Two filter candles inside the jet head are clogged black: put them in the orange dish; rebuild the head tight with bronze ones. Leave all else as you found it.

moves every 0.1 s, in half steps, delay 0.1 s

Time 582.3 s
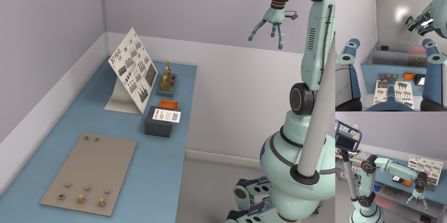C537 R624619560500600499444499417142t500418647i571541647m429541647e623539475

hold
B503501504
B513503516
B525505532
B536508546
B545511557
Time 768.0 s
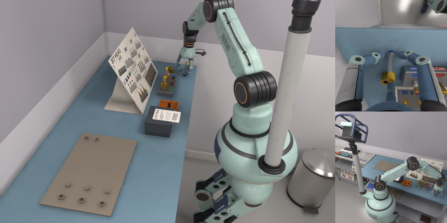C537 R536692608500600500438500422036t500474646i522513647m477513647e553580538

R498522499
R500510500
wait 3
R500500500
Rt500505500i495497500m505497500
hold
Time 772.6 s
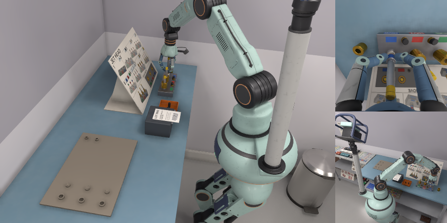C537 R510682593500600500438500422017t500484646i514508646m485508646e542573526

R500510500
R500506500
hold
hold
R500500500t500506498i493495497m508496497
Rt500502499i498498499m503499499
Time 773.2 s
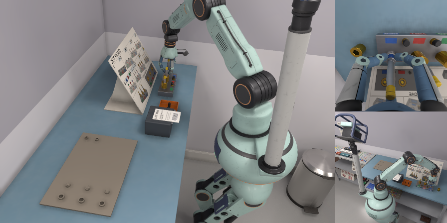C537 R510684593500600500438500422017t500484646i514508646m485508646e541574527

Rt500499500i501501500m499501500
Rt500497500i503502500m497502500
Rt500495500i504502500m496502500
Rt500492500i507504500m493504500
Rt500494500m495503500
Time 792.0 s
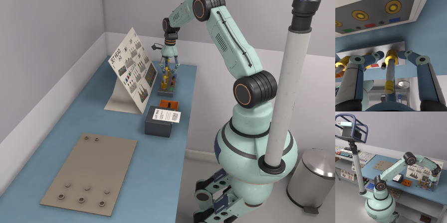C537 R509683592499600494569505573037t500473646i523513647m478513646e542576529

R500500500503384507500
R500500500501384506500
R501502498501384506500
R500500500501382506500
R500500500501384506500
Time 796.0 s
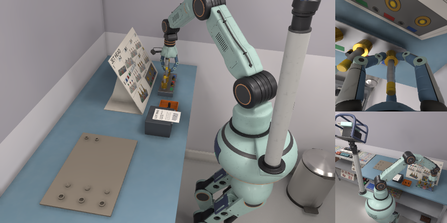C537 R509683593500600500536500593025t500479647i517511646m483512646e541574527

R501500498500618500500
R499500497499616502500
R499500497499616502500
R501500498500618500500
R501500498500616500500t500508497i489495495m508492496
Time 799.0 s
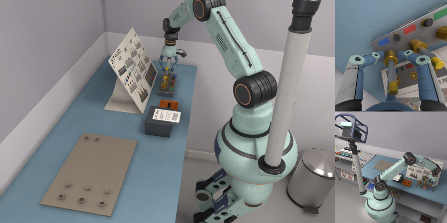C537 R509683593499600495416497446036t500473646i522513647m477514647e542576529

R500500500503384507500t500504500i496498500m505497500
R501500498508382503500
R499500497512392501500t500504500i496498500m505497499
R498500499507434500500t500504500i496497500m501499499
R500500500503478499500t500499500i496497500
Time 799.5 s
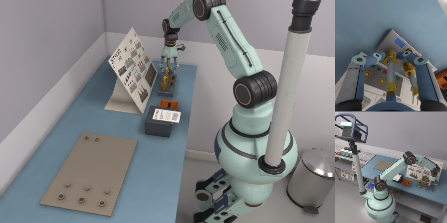C537 R510683593500600498500498400030t500476646i519511647m480512647e542574527

Rt500502499i497498499m503498499
Rt500506497i493496496m509495496
R500500500500508500500t500509497i491495495m511494495
R500500500500550500500
R500498500500594500500m509495496
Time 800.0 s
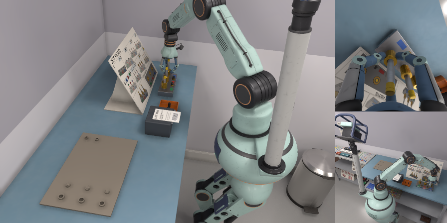C537 R509683592500600500517500401026t500478646i517510646m482510646e541574527

R500498500499612502500i491495495m510493496
R500500500499618502500t500509497i489494495m511493495
R500500500500616500500t500510496i488494494m512492494
R500498500500616500500i487493493m513491493
R503498499499616502500
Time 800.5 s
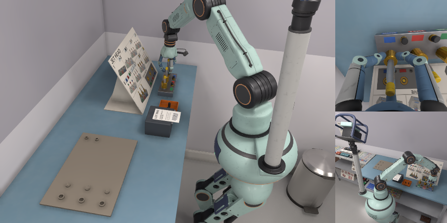C537 R509683593500600500425500434025t500479646i517510646m483511646e541574527

R503500499499616502500
R501500498500618500500
R501498498498616499500
R501498498497618501500
R503500499499616502500
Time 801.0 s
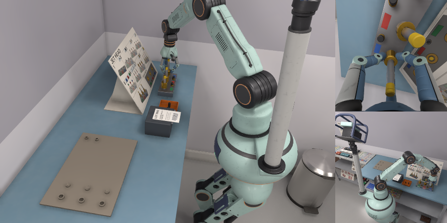C537 R509683593500600501404500528025t500479646i517510646m483511646e541574527

R502498497499618502500
R502498497499616502500
R501500498500616500500
R501498498500616500500
R501498498499618502500
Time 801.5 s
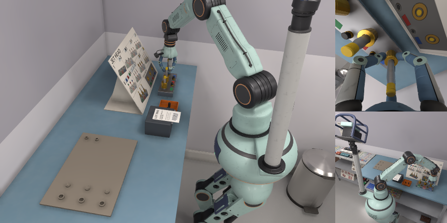C537 R509683593500600500493500600025t500479646i518510646m483511646e541574527

R501500498499618502500
R499498497499616502500i486493493m512490494
R499498497500616500500
R499498497500616500500
R499498497499616502500
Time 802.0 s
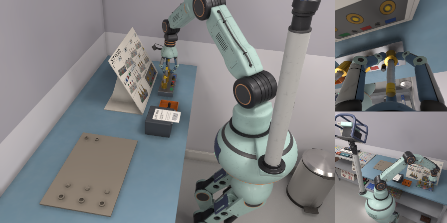C537 R509683593500600500587500550025t500479646i518510646m484511646e541574527

R499500497499616502500
R499500497500616500500t500507497i489495495m508492495
R498498499500616500500t500503499i496499499m503497499
R500498500499602502500t500499500i501501500m499501500
R500500500494518501500t500497500i503502500m497502500
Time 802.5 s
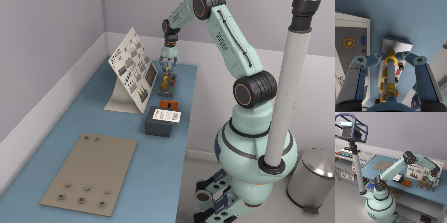C537 R509683593500600500583500444025t500478646i518510646m483511646e541574527

R500500500489430502500t500496500i503502500m497502500
R499500502492392504500
R500500500498384506500t500499500m498501500
R501500498501382506500i501501500m498501500
R500500500503382507500i501501500m498500500
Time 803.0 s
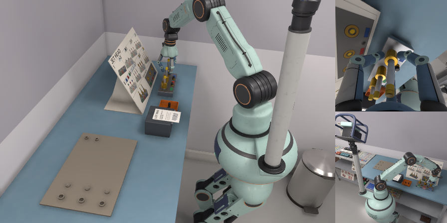C537 R509683593499600494600501492033t500474647i521512647m480513646e542576529

R499500502503384507500i501501500m498500500
R500500500501384506500
R500500500501384506500t500499500m499500500
R500500500501384506500
R500500500501384506500
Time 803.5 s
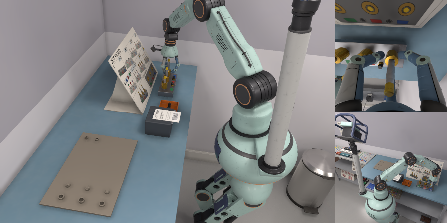C537 R509683593499600494551505586036t500474647i522513647m478513646e542576529

R500500500501384506500
R501502498501384506500
R501500498503384507500
R500500500503386507500
R500500500501382506500
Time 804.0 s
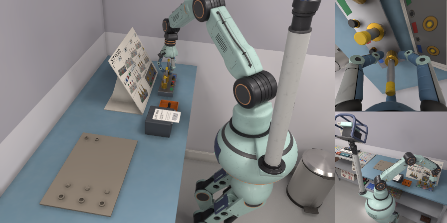C537 R509683592499600494447504584036t500473647i522513647m478513646e542576529

R500500500501384506500
R500500500501382506500
R500500500501382506500
R500500500504384505500t500505500i495497500m504497500
R498500499508384503500
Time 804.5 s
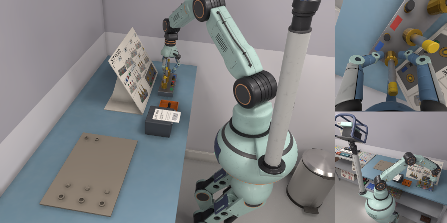C537 R510683593499600494400499500036t500473647i522513647m478513646e542576529

R498500499512392501500t500505500
R499500497507434500500t500505500i495497500m501500500
R500498500503476499500t500500499i495497500m500501500
Ri497498500
R500500500t500505498i495496497m507496497
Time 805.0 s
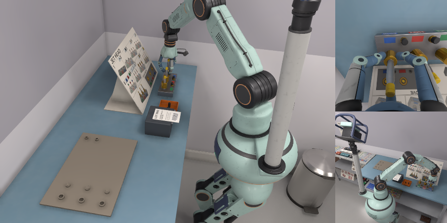C537 R509683592500600500434500424028t500478647i517510648m480511647e541574527

R500500500502510501500t500508498i492495495m509495496
R500500500500548500500t500507498i494496496m507496497
R500500500500586500500i493496496
R500500500499604502500t500507498i492495496m507494497
R500500500499608502500i490495496
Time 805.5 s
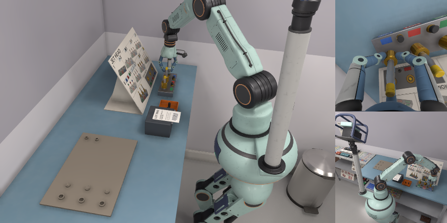C537 R509683592500600500413500451026t500479646i517510647m482512646e541574527

R502500501500610500500t500508497i490494495m508493496
R500500500500610500500i489493495m509492496
R500500500499610502500i489493494
R502500501499608502500
R502500501499608502500
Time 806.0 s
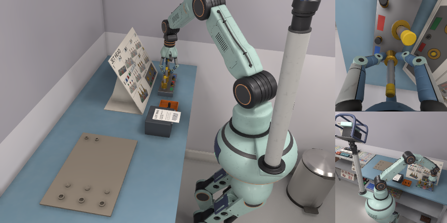C537 R509683592500600500414500551025t500479646i517510647m482512646e541574527

R502500501499610502500
R503500499500608500500
R501500498500608500500
R501500498499606502500
R501500498499608502500
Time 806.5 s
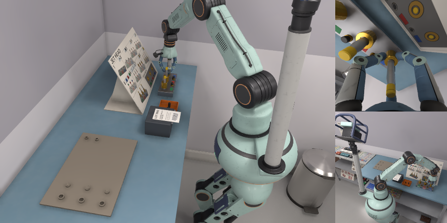C537 R509683593500600500499500600025t500479646i517510647m482512646e541574527

R501500498499610502500
R501500498500608500500
R501500498500608500500
R501500498499608502500t500505498i490497496m505494497
R501500498499608502500t500502499i496500499m501497499
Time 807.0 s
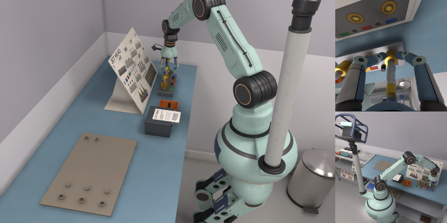C537 R509684593500600500586500552025t500479646i519508647m484512646e541574527

R500500500500594500500t500499500i500502500m498500500
R501500498500516500500t500497500i501504500m496500500
R500500500500436500500t500495500i503504500m495502500
R500500500501440498500t500496500
R500500500501476498500t500498500
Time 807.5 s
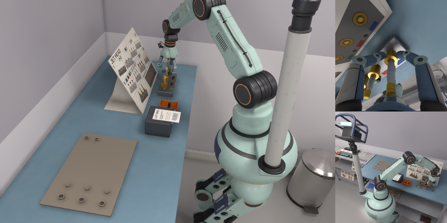C537 R509684593500600500598500519031t500476647i521511647m481514646e542574527

Ri502502500m498499500
Ri501501500
Rt500505500i494498499m503496500
Ri494497499
Rt500505500m504497500
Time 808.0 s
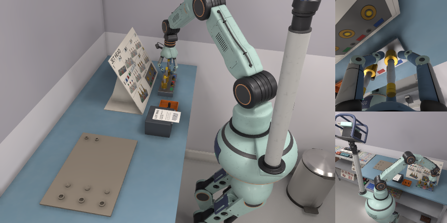C537 R510684593500600500596500530035t500475647i522512647m478513646e541574527

Rt500501500i499500500m504497500
Rm504498500
Rt500506498i494496498m505497498
Rt500515494i483490492m515492492
Rt500519491i478487487m520488487
Rm519489488
R500500500500502500500i480487488
R500498500500516500500
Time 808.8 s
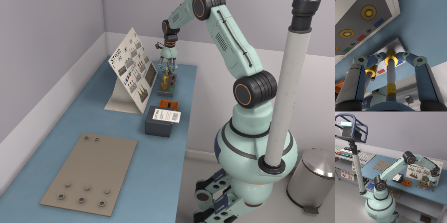C537 R509684593500600500596500529025t500479646i518511646m483510646e541574527

R500498500499532502500
R500500500499538502500
R500498500500538500500
R500498500500538500500t500517492i477490487m517486489
R500498500500536500500t500519490i473490484m519483486
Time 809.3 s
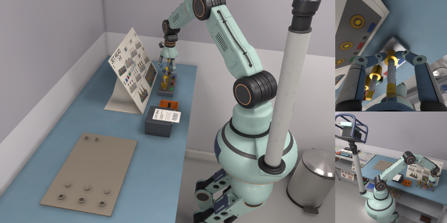C537 R509684592500600500600500499024t500480646i520507646m486513645e541574527

R500498500500522500500t500521489i470490482m520480484
R500498500500508500500t500522488i468490481m521478483
Ri468491481
Rm520477483
hold
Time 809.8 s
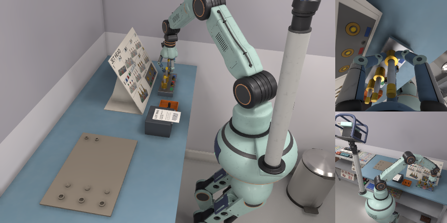C537 R509684592500600500599500486024t500480646i520506646m486513645e541574527

Ri467492481m519476483
hold
R502496501
Rt501522488i467493481m519475483
R500496500
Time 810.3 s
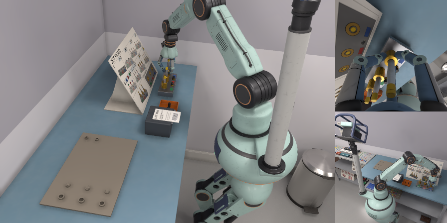C537 R509684593500600500599500486023t500480646i519507646m485512645e541574527

hold
hold
Rt500512495i484494492m512489493
Rt500499500i500499500m501500500
Rt500498500i502501500m499501500
Rt500496500i503502500m497502500
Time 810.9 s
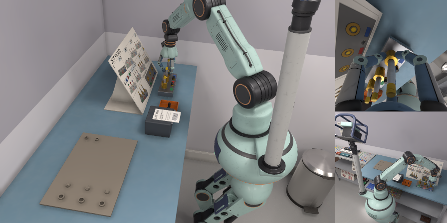C537 R509683593500600500599500486026t500479646i520508646m484513646e541574527

Rt500493500i506505500m492503500
Rt500492500i506506500m490503500
Rt500495500i504505500m493501500
hold
hold
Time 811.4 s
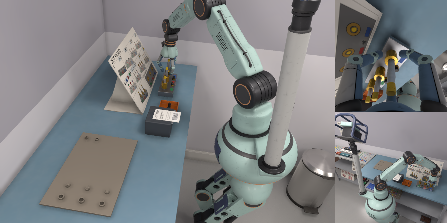C537 R509683593500600500599500485043t500470646i526514646m474515646e542574527

hold
Ri500501500
hold
R500502500
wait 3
R500480500
R500456500
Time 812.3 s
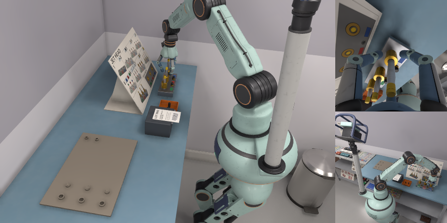C537 R509683593500600500599500485044t500470646i526515646m474515646e542574527

R501440498
R500432500
R500430500
R500434500t500493500i506503500m494503500
R501450498t500487500i511506500m488506500
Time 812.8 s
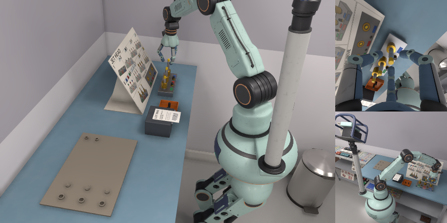C537 R509666593499600500599501485044t500470646i526515646m474515646e544567522

R502466494i510506500
R508464481498494499500
R520456463498488499500m497502500
R532456442500482500500
R540460426500480500500
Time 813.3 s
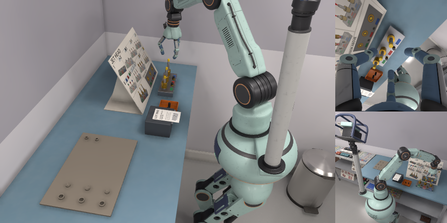C537 R513654587500600500600500492069t500457646i537521646m463521646e547560516

R541464420500478500500
R539470423498478499500
R532480442498484499500
R520488463498488499500
R509494482
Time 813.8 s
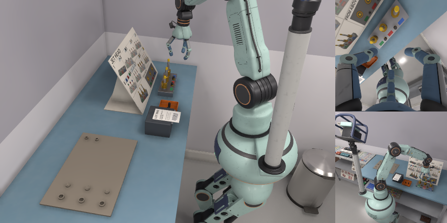C537 R522646568499600501600501510069t500457646i537521646m463521646e556546498

hold
hold
hold
hold
hold
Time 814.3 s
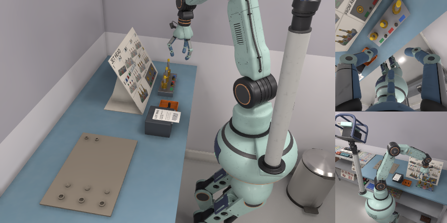C537 R523646566500600500599500511069t500457646i537521646m463521646e557545496

hold
hold
hold
hold
hold
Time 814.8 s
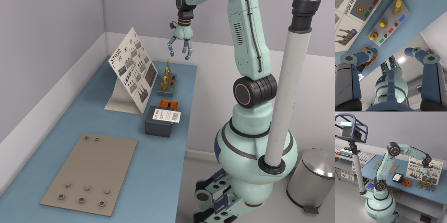C537 R523646566500600500599500511069t500457646i537521646m463521646e557545496

done
